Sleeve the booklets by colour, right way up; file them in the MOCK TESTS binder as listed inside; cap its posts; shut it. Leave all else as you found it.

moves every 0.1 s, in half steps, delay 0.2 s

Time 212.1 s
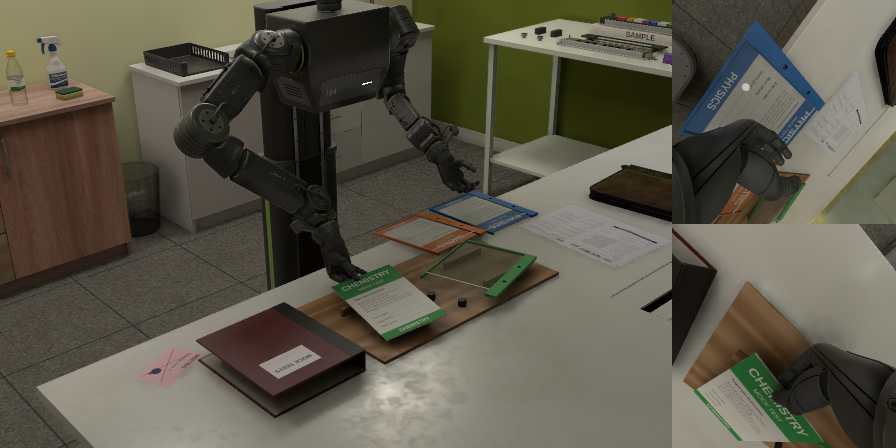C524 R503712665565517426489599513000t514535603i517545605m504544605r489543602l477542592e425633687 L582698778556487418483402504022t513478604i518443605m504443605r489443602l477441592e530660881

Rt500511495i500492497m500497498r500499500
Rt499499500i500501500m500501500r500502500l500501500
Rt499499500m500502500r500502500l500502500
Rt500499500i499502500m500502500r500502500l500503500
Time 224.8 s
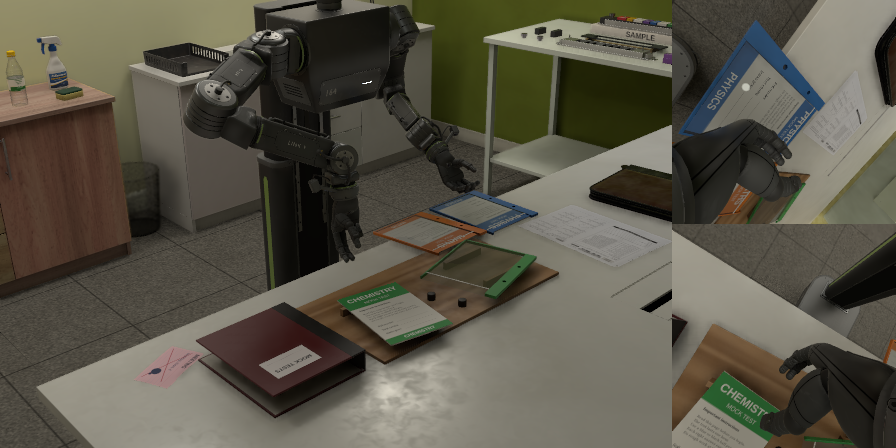C524 R502698674534566433473575560059t513504604i520576605m506575605r492534555l482533550e431619681 L582698778556487418483402504022t513478604i518443605m504443605r489443602l477441592e530660881

R508496491501540490500i500505499
R506498490501538490500
R506498490501536490500e508498497
R505498491502534491500
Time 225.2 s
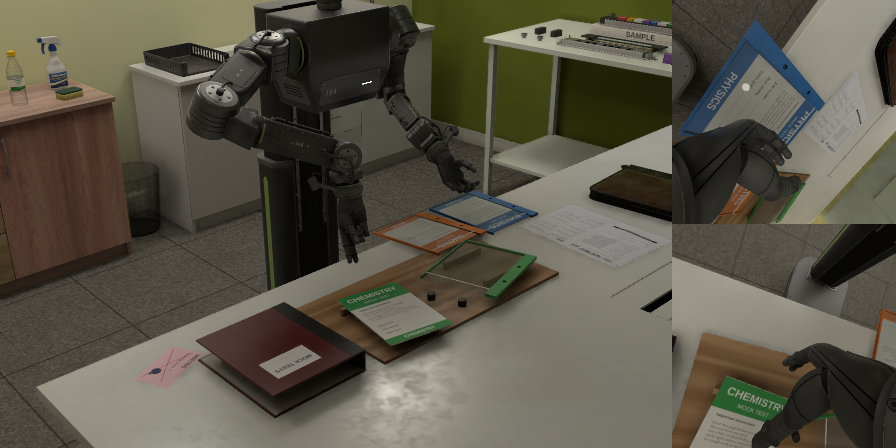C524 R503697672521565427492576565081t512490603i520588605m506589605r492534555l482533550e432620681 L582698778556487418483402504022t513478604i518443605m504443605r489443602l477441592e530660881

R505498491502532491500
R507498492502532491500
R507498492501534490500
R507498492501534490500
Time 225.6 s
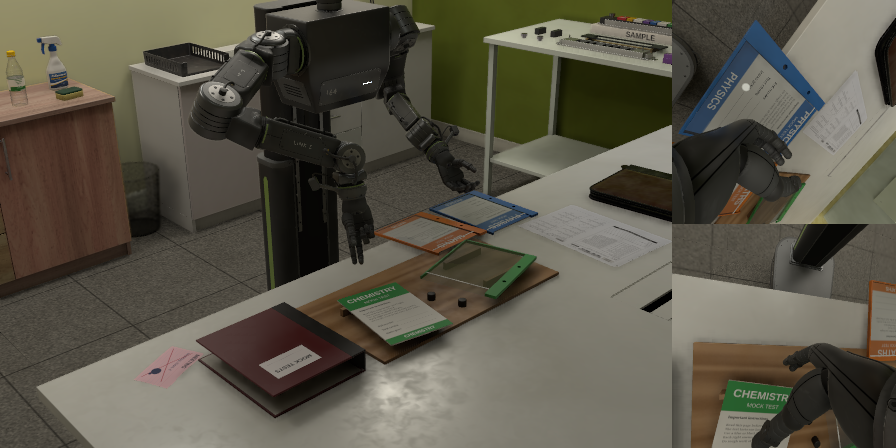C524 R504697670509565425510575566081t512489603i520589604m506589605r492534555l482533550e434620681 L582698778556487418483402504022t513478604i518443605m504443605r489443602l477441592e530660881

R505498491501534490500
R505498491502532491500
R505498491501532490500
R507498492502532489500
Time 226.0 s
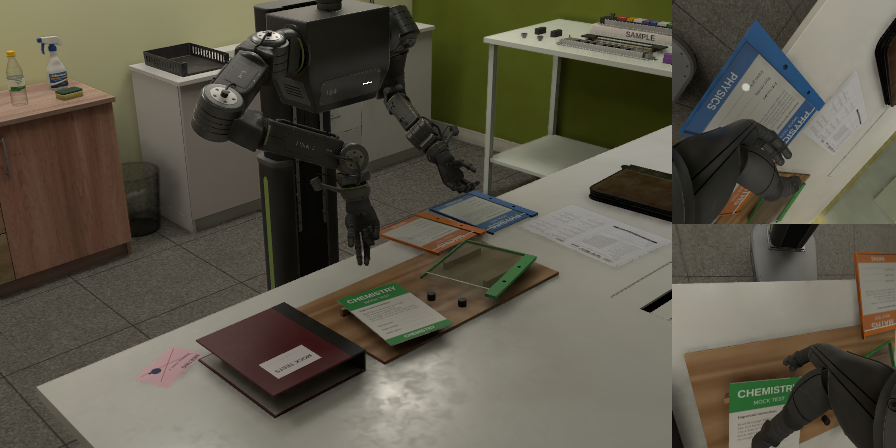C524 R505697668497566425528573562081t512489603i520589604m506589605r492534555l482533550e435621681 L582698778556487418483402504022t513478604i518443605m504443605r489443602l477441592e530660881

R507498492502534489500
R505498491504534490500
R506498490504534490500
R507498492502532489500
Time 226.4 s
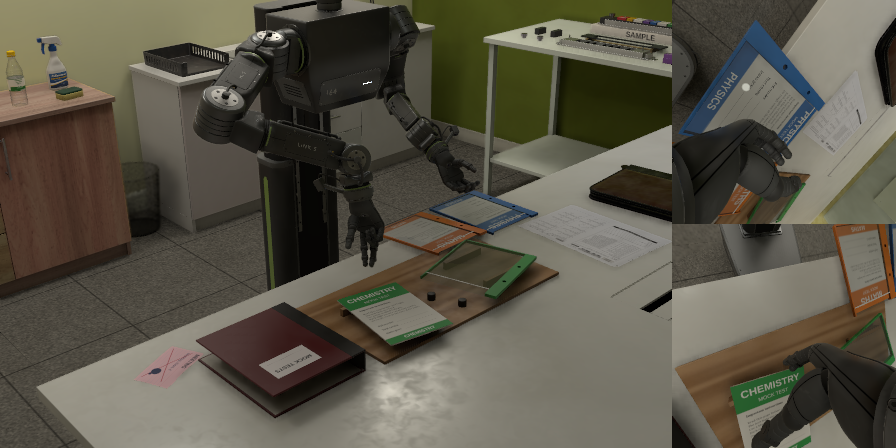C524 R505697666486567427545570556081t512489603i520589604m506589605r492534555l482533550e436622681 L582698778556487418483402504022t513478604i518443605m504443605r489443602l477441592e530660881

R508498491502532489500
R507498492502532489500
R505498491502532489500
R505498491502532489500
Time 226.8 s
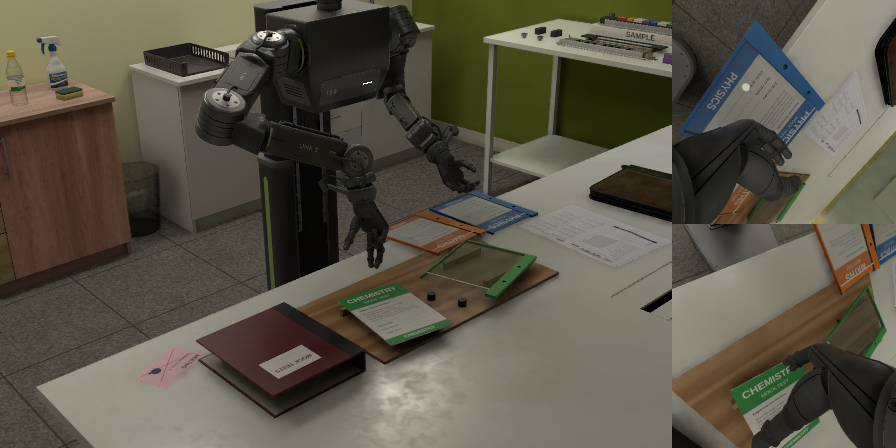C524 R506697665476570432560566546081t512489603i520589604m506589605r492534555l482533550e437623681 L582698778556487418483402504022t513478604i518443605m504443605r489443602l477441592e530660881

R505498491502532489500
R507498492504532490500
R505496491504534490500
R505498491503534487500e504496498
